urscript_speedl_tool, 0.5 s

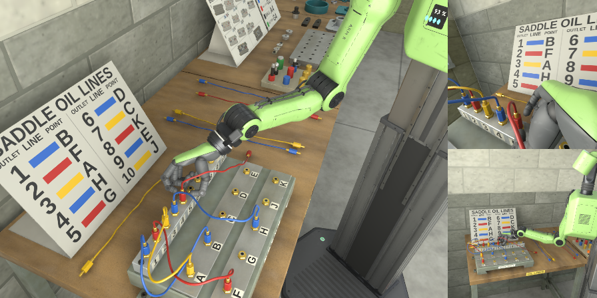R -79 609 531, -15 76 -64, -98 -4 18, 15, tips 17 26 106, 17 68 108, 7 44 73, -10 40 65. Base. Camera 706, 2 65 76, 100 -3 0

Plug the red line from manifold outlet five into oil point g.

speedl(in_tool([-0.126, -0.087, -0.147, -0.05, -0.03, 0.02]), a=5)
rq_move(213)
set_thumb([0.000, 0.000, 0.000])
set_index([0.000, 0.000, 0.000])
set_middle([0.000, 0.000, 0.000])
set_ring([0.000, 0.000, 0.000])
set_base([0.000, 0.000, 0.000])
